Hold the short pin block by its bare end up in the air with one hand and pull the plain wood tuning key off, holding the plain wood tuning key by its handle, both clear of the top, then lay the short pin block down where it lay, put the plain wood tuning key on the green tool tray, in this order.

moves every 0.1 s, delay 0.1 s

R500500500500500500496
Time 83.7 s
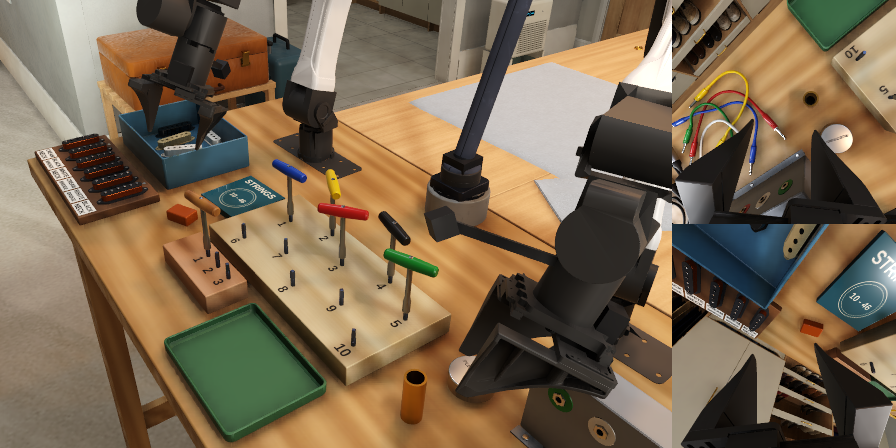C533 R435608475466589469594532488075 L530609357459589479523532592075

R501501497500505497500
R501502494499513493500
R502504489499521489500
R503504486498527486500
R504505483498531484500
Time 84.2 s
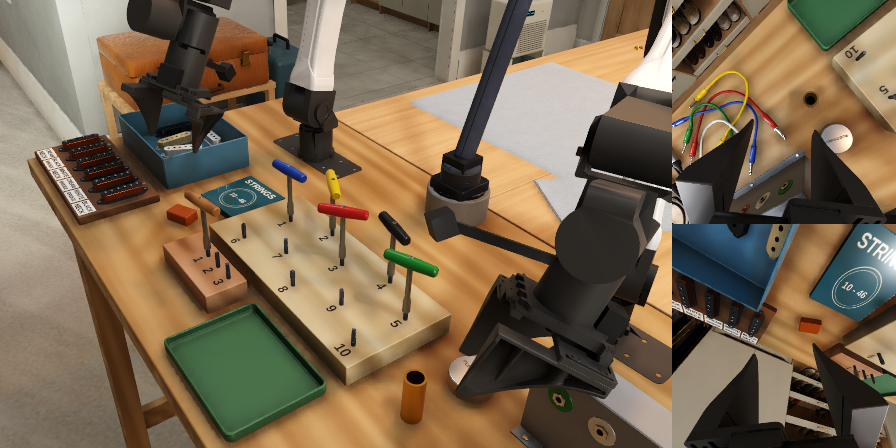C533 R436609473469591473593523472071 L530609357459589479523532592075

R504505483499533483500
R504506482499534483500
R504507481499534482500
R505507481498534482500
R505507481498534482500
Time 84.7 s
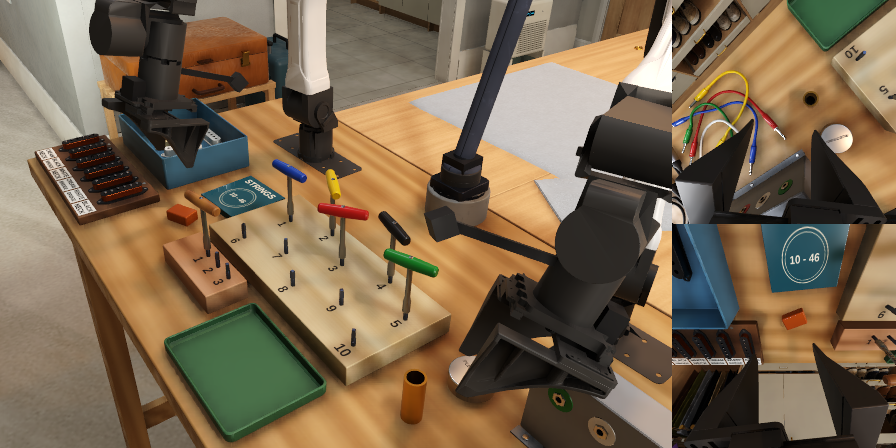C533 R438612465483597483572501430071 L530609357459589479523532592075

R504506482498534482500
R504506481498535482500
R504506480498535482500
R504506480498535482500
R504505481498534482500
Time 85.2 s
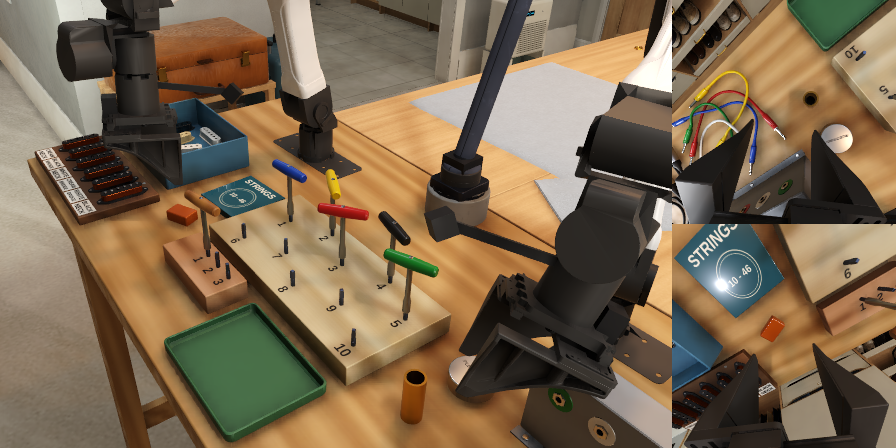C533 R440614458501599485526485405071 L530609357459589479523532592075

R504505481498534482500
R504505480498534482500
R503505480498534482500
R503505480498534482500
R503506480498534482500
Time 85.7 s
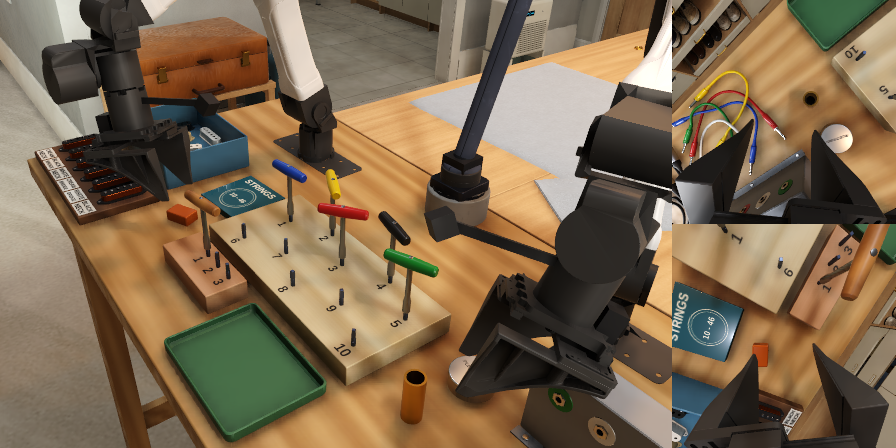C533 R442616449518596477472483406071 L530609357459589479523532592075

R504507481498534481500
R503507481499534481500
R503507483499531483500
R502506485499526486500
R501504490499520490500
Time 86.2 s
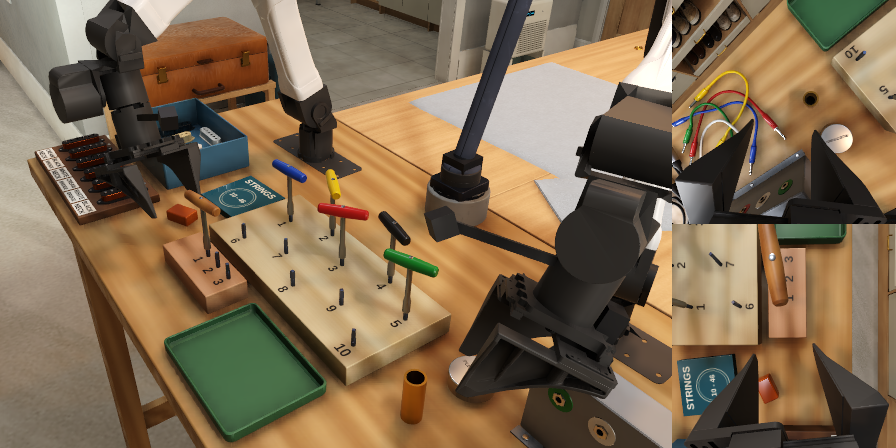C533 R444619441528589464428494430071 L530609357459589479523532592075

R500501493499513494500
R500499496499507497500
hold
hold
R502499499
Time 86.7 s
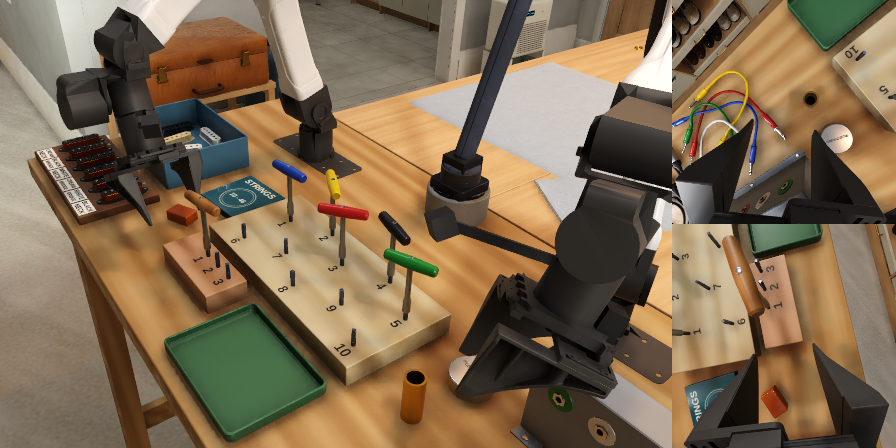C533 R444620439529587460418500442071 L530609357459589479523532592075

R505504494498500499500
R507511488
R509518484498500499500
R510524483498500499500
R509525487
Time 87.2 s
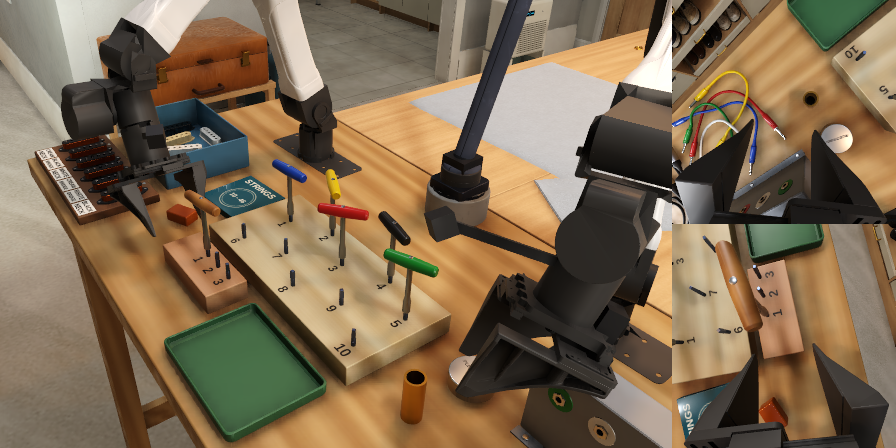C533 R446624435529586458418499442071 L530609357459589479523532592075

R507521491
R505514494
hold
R502504498
hold
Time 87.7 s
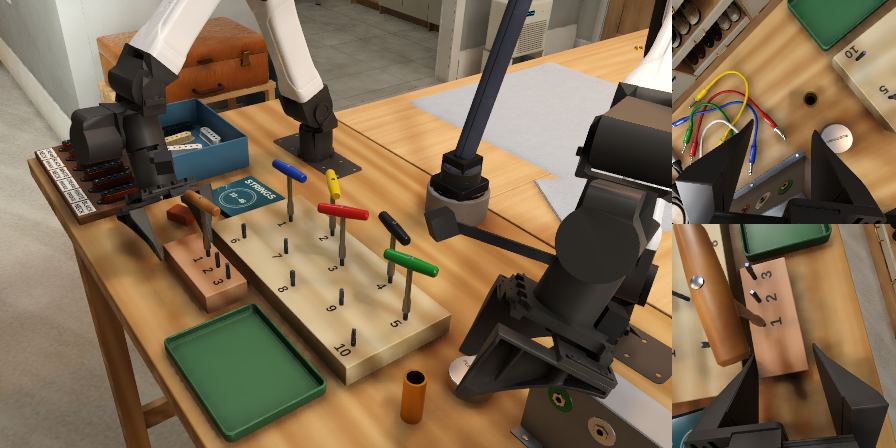C533 R448630432529586457418499442071 L530609357459589479523532592075

R502503500
hold
L499499501499501500497
R503504500 L495497505496508498500
R504506501500500499460 L491494510493515495495
R503505501500500499460 L486489516489523493500
R502504501500500500460 L483487519486529492500
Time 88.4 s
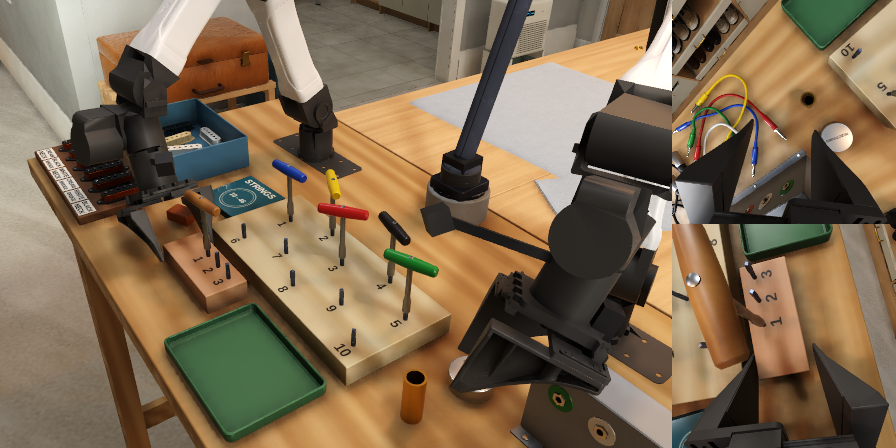C533 R448631432529585457418499442062 L529608359459589479531535589075

R502504501501500500490 L482487521485532491500
R502504501501500500490 L481487522484533490497
R501504501501500500490 L480487522484533490500
R501503501 L480486522484533491500
R502497501 L481486522484533491500
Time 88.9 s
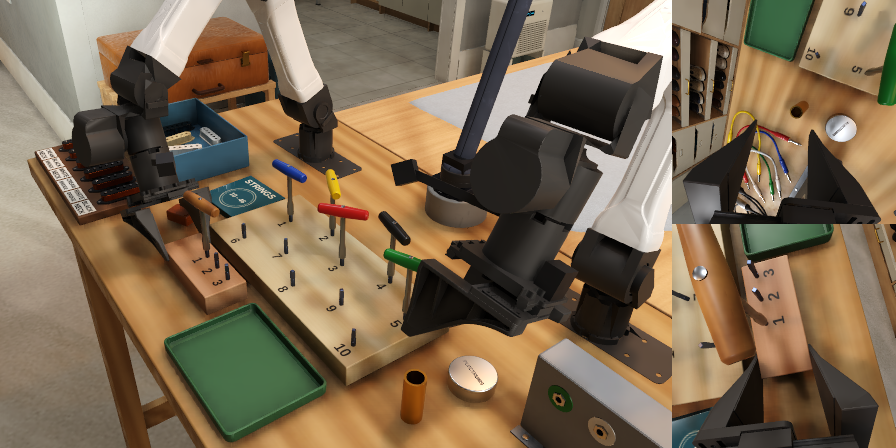C533 R448631432529585457418499442060 L521603367462590478570544556067

R502489501 L481486522484534491497
R502476500501500499500 L481486522483534491500
R502462497 L480486522483534491500
R502450490499499500500 L480486522483533492500
R503444484498499500500 L480486522483533492496
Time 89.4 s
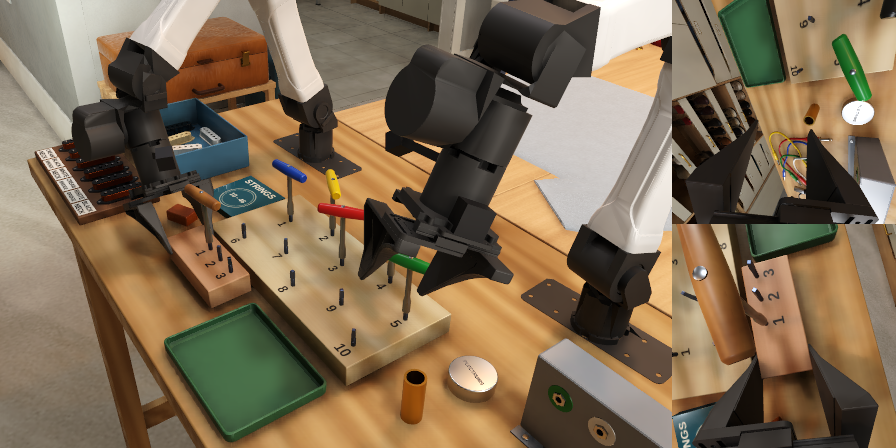C533 R450627433532586460418503442060 L512597376462589475591540504064

R507443480497499498500 L480486523483533492500
R509446479497499497500 L479486523483533492500
R510453481497499496500 L479486523483533492500
R509459483497499496500 L479486523482533492497
R506471487 L479486523482533492500
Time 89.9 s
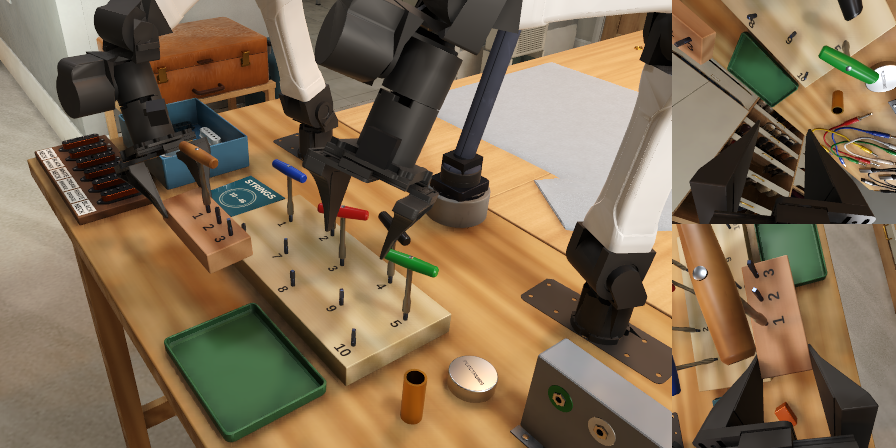C533 R452608428533587463419506442060 L503591386459587472584524451060

R504481490 L479486523481532492500
L479486523481532492500
L479486523481532493497
L479486523481533493500
L479486524480533493500
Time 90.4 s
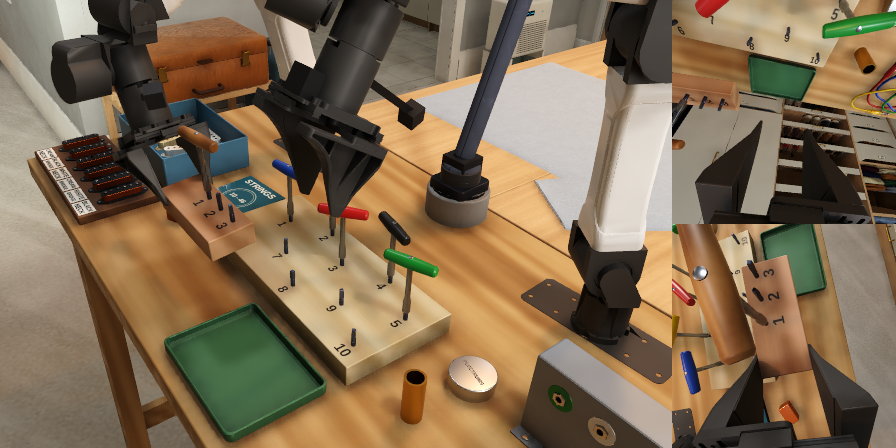C533 R453603426535587464419508442060 L493585395455584469552497415054

L479486524480532493500
L479486524480531494497
L479486523479531494500
L478485524479532494500
L478486524478532494500
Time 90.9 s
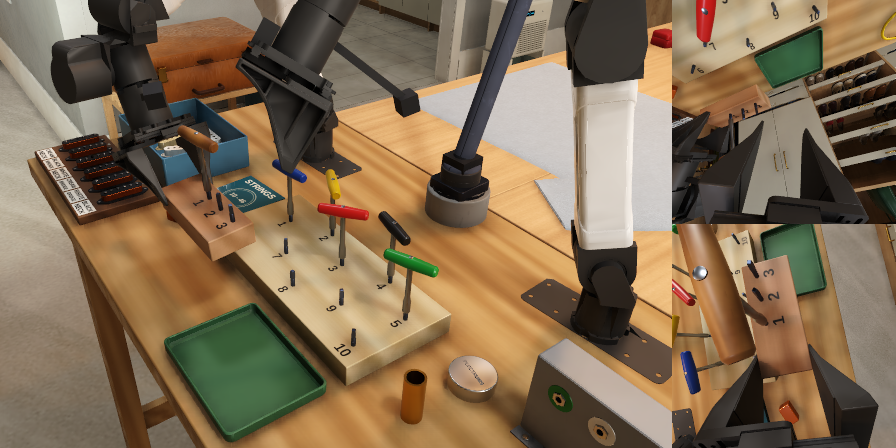C533 R453603426535587464419508442060 L484578405448579469506467406051

L478486524478531495496
L478486524478530495500
L479486523478529496500
L481488521480526497500
L485490518484521497497
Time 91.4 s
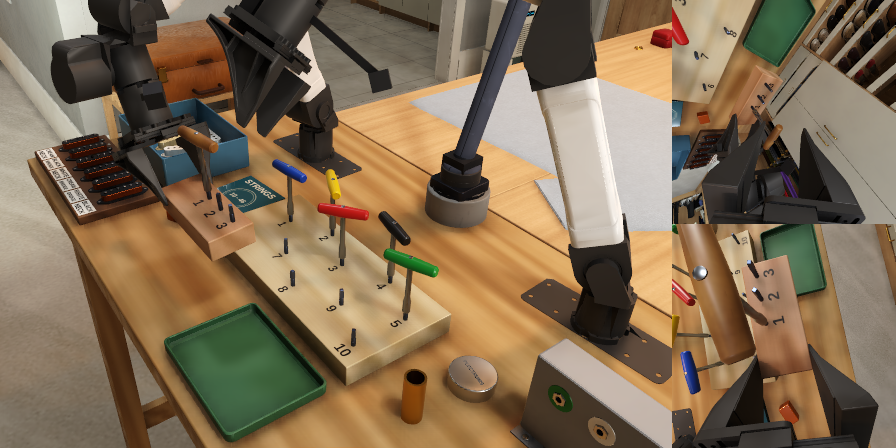C533 R453603426535587464419508442060 L474572415439574470463441428047

L489493512489514498500
L492495508493508499500
hold
L498499502498502500500
hold
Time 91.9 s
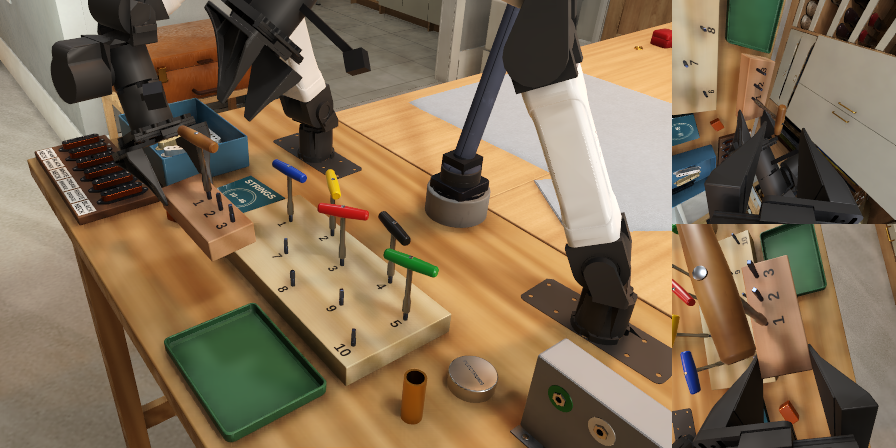C533 R453603426535587464419508441060 L470569420436571471449432448044

hold
L494509499502501500500
L487516496503501501500
L482523496505502501500
L479523493504501502500
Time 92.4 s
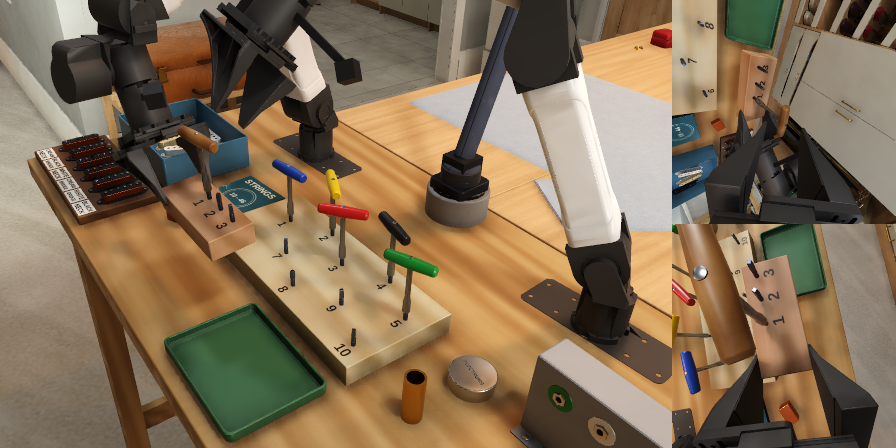C533 R453603426535587464419508442060 L467573419435571473448433447044

L481519492503501502500
L484514494
L489510496
L493508498
hold
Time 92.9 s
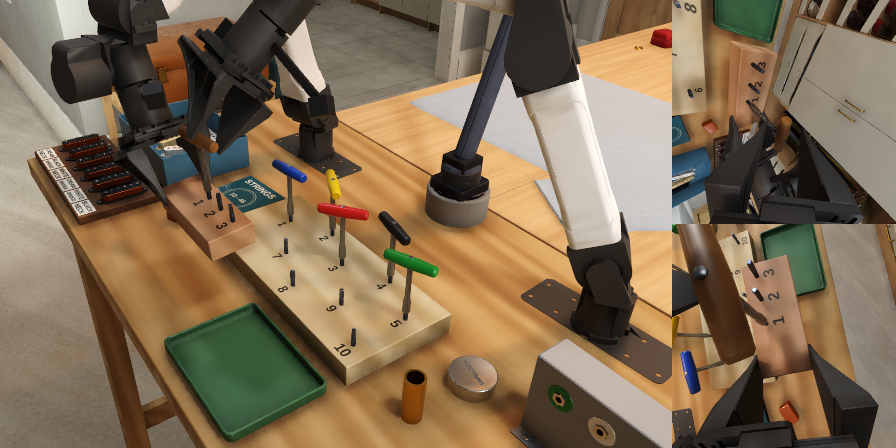C533 R453603426535587464419508441060 L460579417433570477449433446044

hold
hold
L498509497501500498490
L497511495501500498460
L497510496500501499463
hold
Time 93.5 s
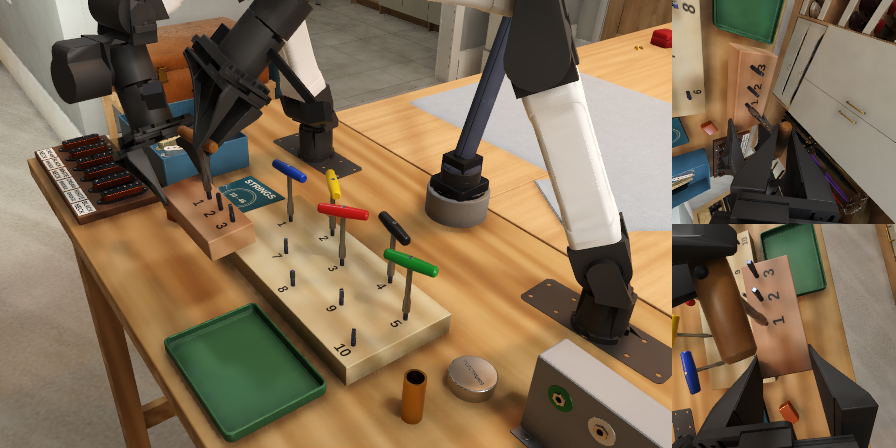C533 R453604426534587464419508442060 L460580416433571477449434445015

L499506499500500499500
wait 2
R503494496497499499500 L496496497500499502500
R502500499500499499500 L494488496500498506500
R501505502503499500500 L491479495500498509500
R501511505505499500500 L489471494500497513500
R501516509507499501500 L489463492500496515500
R502519511509499501500 L489455489500495518500
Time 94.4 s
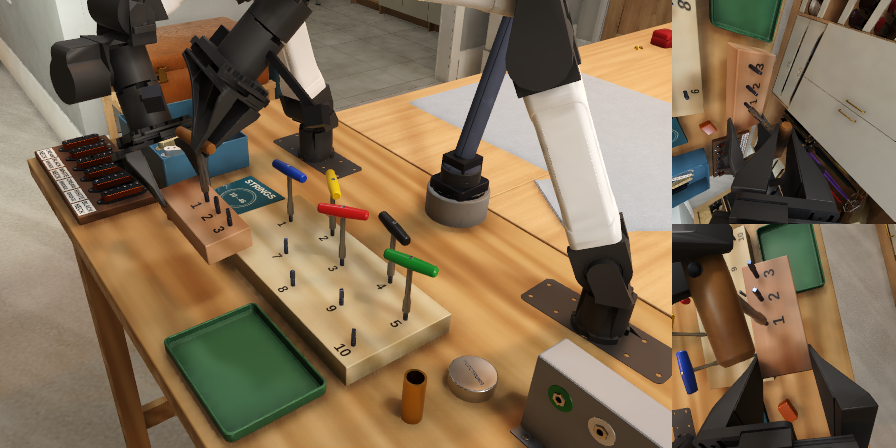C533 R452605426533588466419508442060 L459580416432570477450433445014

R504519513510499500500 L492452486501496518500
R503514510507499500500 L496459486501497516500
R501514511507499500500 L495457486
R503513510
R504513509
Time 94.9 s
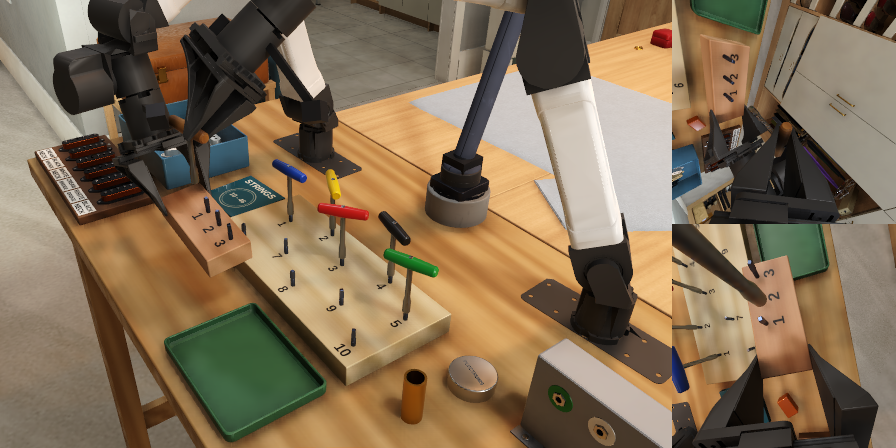C533 R451609429530591472419510443060 L458575414427564476455429446014

hold
L495458487
L501466486501496513500
R504513509 L506478486501497508500
R501516506499499498500 L512499488499499500500
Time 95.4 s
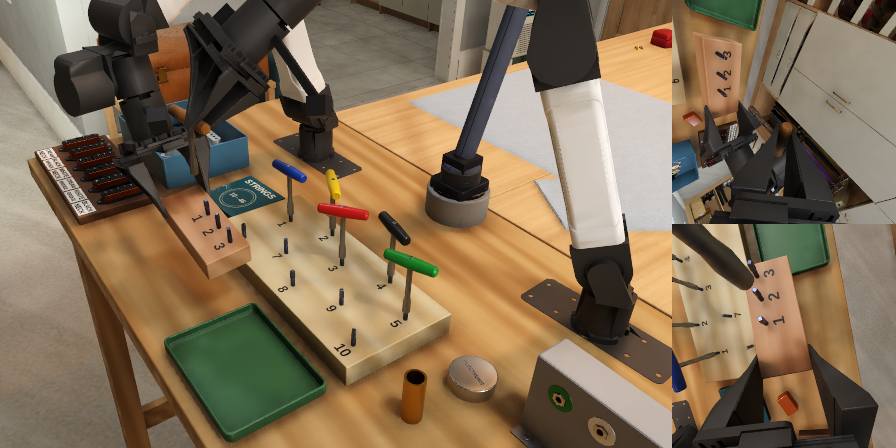C533 R451611430530592475418511443060 L459571412424561477459428444014

R497518504490499499500 L514518493499501494500
R494523500482500500500 L512527493505498493500
R491524498478501501500 L509526488513492494500
R493523496481501501500 L508524483520487495500
R497521496486500501500 L509525480524484495500
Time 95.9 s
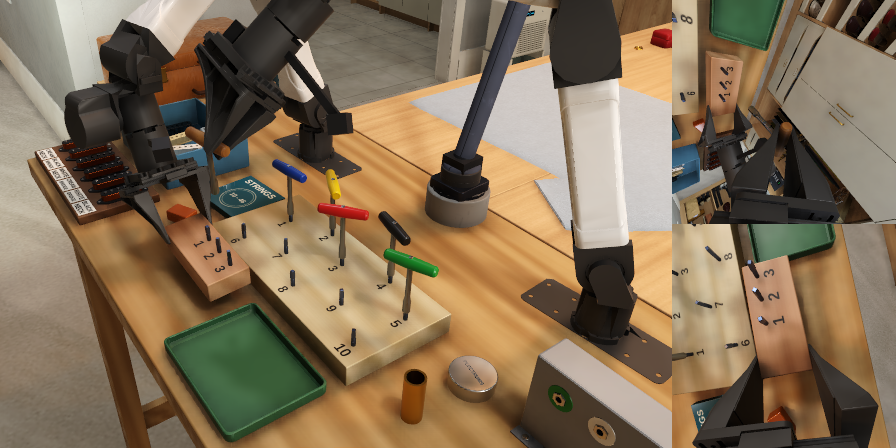C533 R449624432530588463418504443060 L464578408430569479457436436014

R500516495 L511529479526482494500
R501513496 L511531479528481493500
R501508497 L511532479528481493500
R501504500499499499512 L511532479529480492500
R501504501501500500500 L512534479529480492500
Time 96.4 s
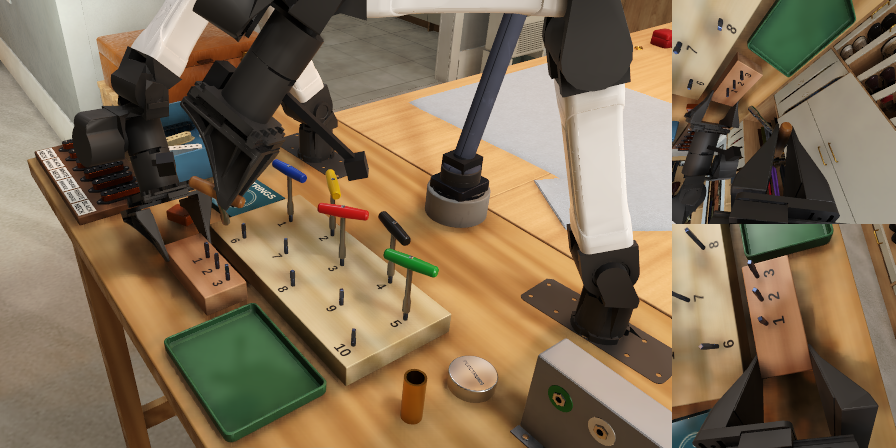C533 R448631432529585456418498443060 L469590399440580492474471408014

R501504502502500500500 L511534479529480492500
L511534479529481492500
R500502503 L510533480529481492500
R499494504 L510532480529481492500
R497485507 L509531480529481493500
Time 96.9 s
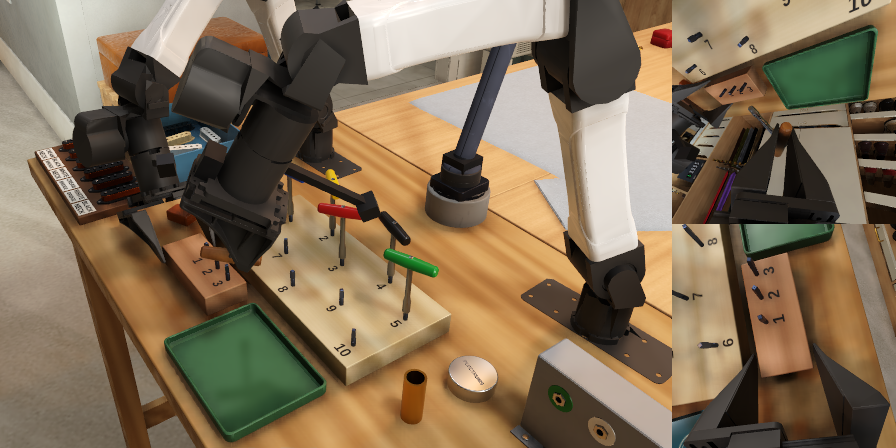C533 R448631432529585457418499443072 L474605390450585512501515401014

R493473511 L509530480528481493500
R489464515 L509529480527482494500
R486460519 L508525483524484494500
R485460521 L506521486520487495500
R486466520 L504514491514491497500
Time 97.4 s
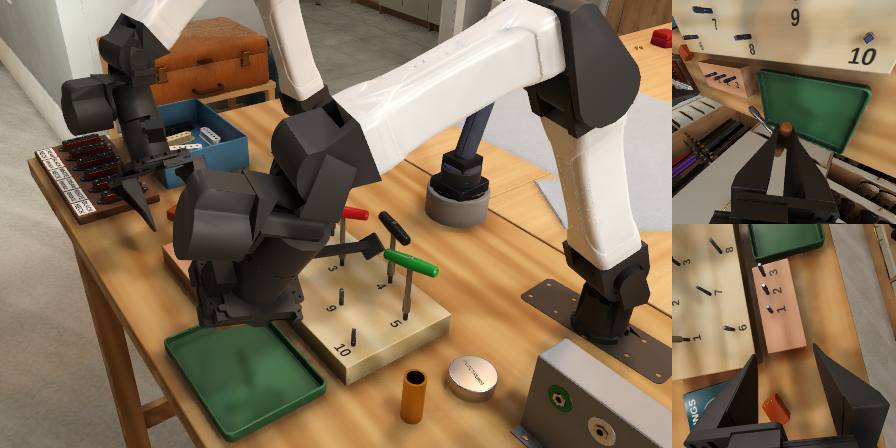C533 R444619438529586458418500443072 L478617382451581532529550418014

R489472517 L502508494508494498500
R493482511 L501504497504497499500
hold
hold
hold
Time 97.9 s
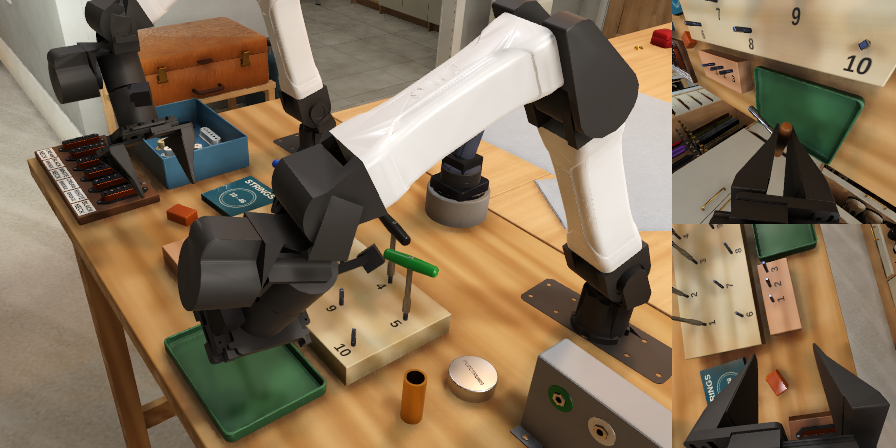C533 R441612444530586458418500443072 L479619380451579536535556425014

L499510500502499501500
L499519499502499503500
L499526498502499504500
L498528497502499504500
L497525497
L498520498502500503500
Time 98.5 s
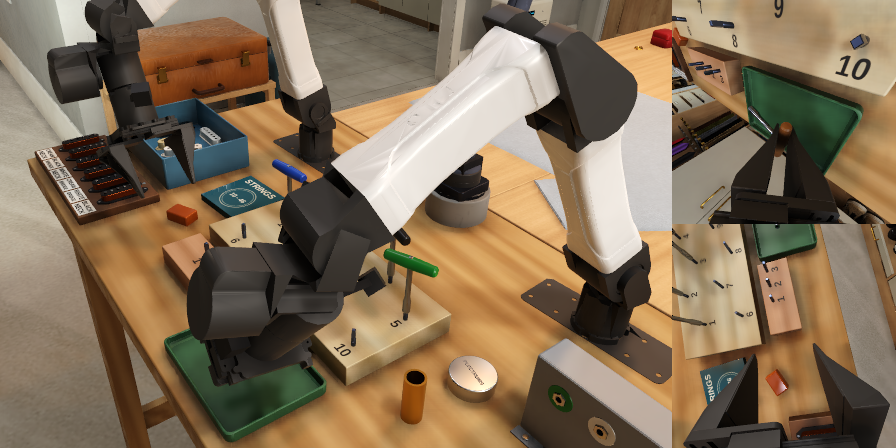C533 R441612444530586458418500443072 L478627379448577537534558426014

L499513500
L500508500
hold
L500504500
hold
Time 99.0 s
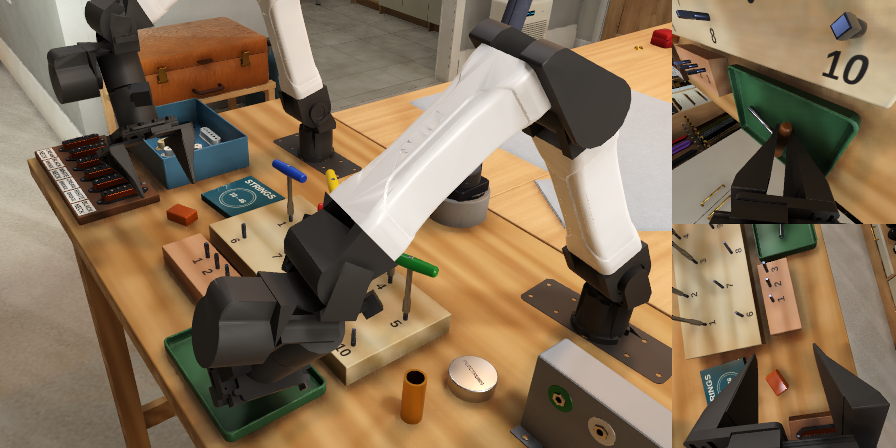C533 R441612444530586458418500443072 L478632379446575537532560426014

hold
L501503500501499500510
L501501500501500500516
L503503498
L505503496499499498506
L508497494
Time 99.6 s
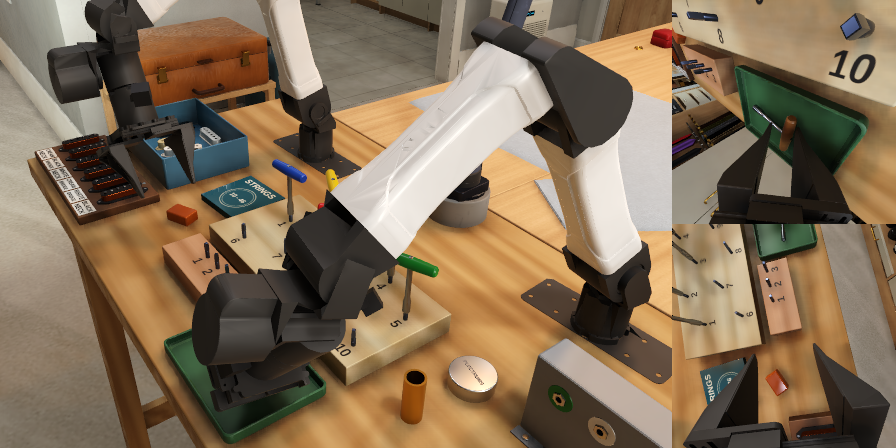C533 R441612444530586458418500443072 L477630379444573539530562427036

L513491491
L517480488
L517468487
L514460488
L511457490
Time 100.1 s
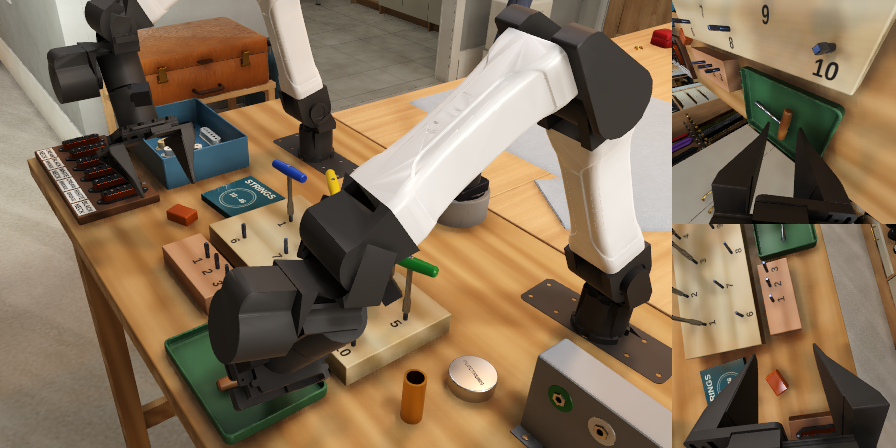C533 R441612444530586458418500443072 L483623376446575538533561428036

L509461492
L507468494
L504478497
hold
L501494499
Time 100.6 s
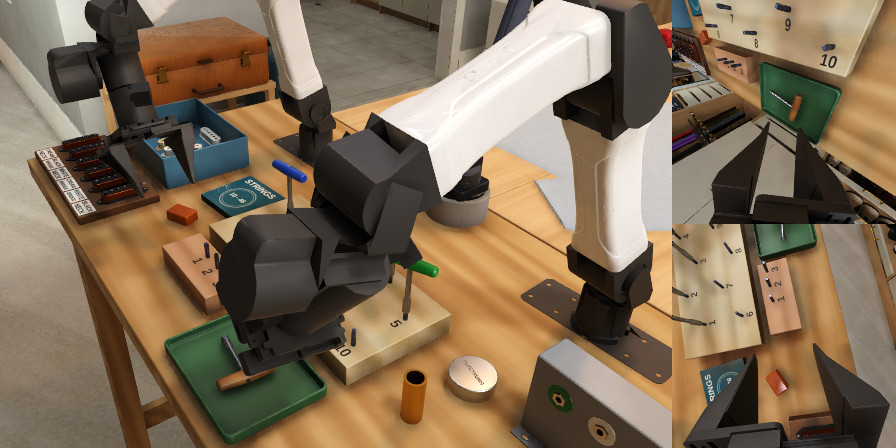C533 R441612444530586458418500443072 L486610373446575537533560427036

hold
hold
hold
hold
hold
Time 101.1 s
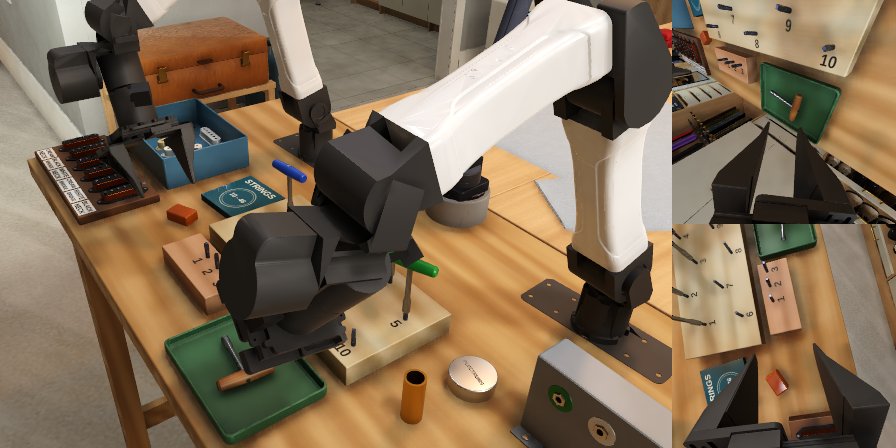C533 R441612444530586458418500443072 L486610373446575537533560427036

hold
hold
hold
hold
hold
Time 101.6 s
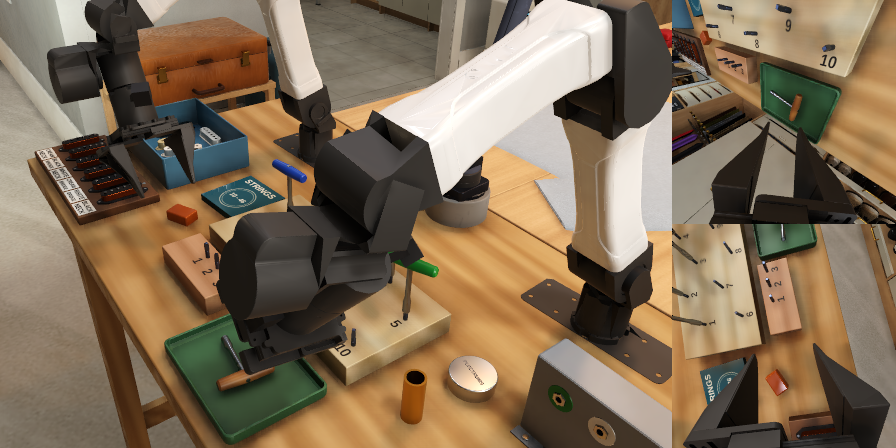C533 R441612444530586458418500443072 L486610373446575537533560427036

done
